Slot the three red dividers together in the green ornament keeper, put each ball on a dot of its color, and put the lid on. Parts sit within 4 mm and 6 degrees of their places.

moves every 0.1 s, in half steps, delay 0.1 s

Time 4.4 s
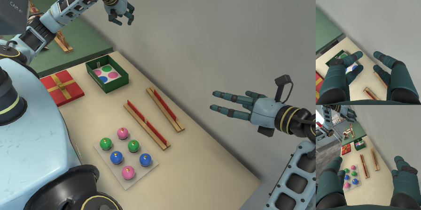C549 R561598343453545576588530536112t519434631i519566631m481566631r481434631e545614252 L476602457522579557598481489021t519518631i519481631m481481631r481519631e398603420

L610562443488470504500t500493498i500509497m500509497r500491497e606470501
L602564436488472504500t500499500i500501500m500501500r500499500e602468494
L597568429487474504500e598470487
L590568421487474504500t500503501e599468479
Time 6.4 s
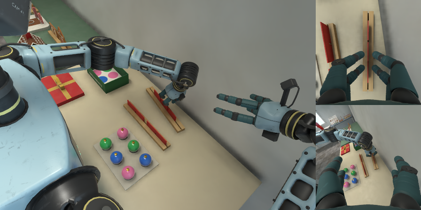C549 R563598341454545577589530535112t519434631i519566631m481566631r481434631e545614251 L525663403481593532586500551016t519516631i519484631m481484631r481516631e460603395

hold
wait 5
R494496501 L494498501
hold
hold
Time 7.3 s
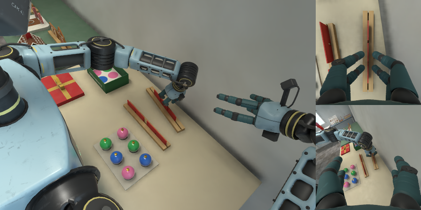C549 R563598341454545577589530535112t519434631i519566631m481566631r481434631e545614251 L525663403481593531586500551016t519516631i519484631m481484631r481516631e459603395

hold
hold
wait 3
L492516506
L487534511
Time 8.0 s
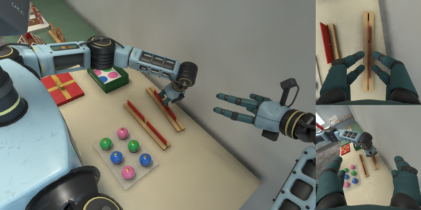C549 R562598341454545577589530535112t519434631i519566631m481566631r481434631e545614251 L525663403481593531586500551016t519516631i519484631m481484631r481516631e459603396

L486552516
L485558519
L487552518
L487540513
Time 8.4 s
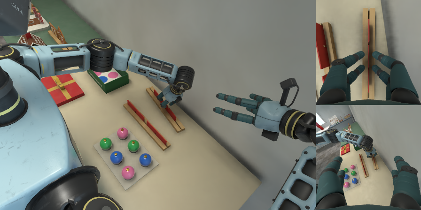C549 R562598341454545577589530535112t519434631i519566631m481566631r481434631e545614251 L523671406481593531586500551016t519516631i519484631m481484631r481516631e458606396

L490522507
L495510503
hold
Lt500495500i500505500m500505500r500495500
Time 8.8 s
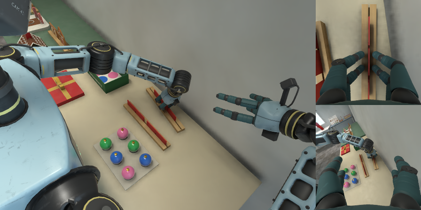C549 R562598341454545577589530535112t519434631i519566631m481566631r481434631e545614251 L522676407481593531586500551016t519516631i519484631m481484631r481516631e457608396

hold
L496498500t500495500i500505500m500505500r500495500
Lt500495500i500506500m500506500r500494500
Lt500495500i500505500m500505500r500495500
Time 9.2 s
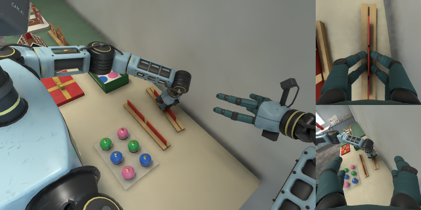C549 R562598341454545577589530535112t519434631i519566631m481566631r481434631e545614251 L522676407481593531586500551008t519512631i519488631m481488631r481512631e457608396

Lt500495500i500505500m500505500r500495500
Lt500499499i500502499m500502499r500498499
Lt500495497i500510495m500509495r500490495
Lt500489494i500518490m500517490r500482490
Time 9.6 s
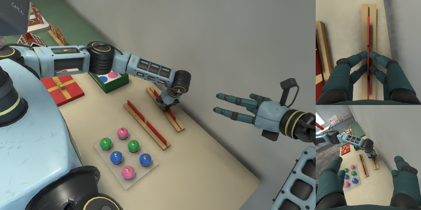C549 R562598341454545577589530535112t519434631i519566631m481566631r481434631e545614251 L522676407481593531586500551000t519508631i519491632m481492632r481509632e457608396

Lt500486493i500522488m500521488r500478488
hold
Li500520489
Lr500480489
L498490501
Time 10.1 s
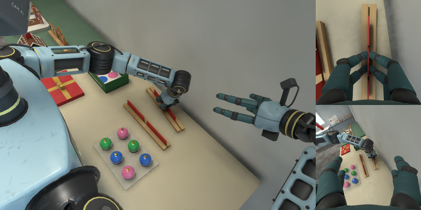C549 R562598341454545577589530535112t519434631i519566631m481566631r481434631e545614251 L522676407481593531586500551000t519507630i519493630m481493630r481507630e457608396

L498472501
L496450502
L494430501
L482416509
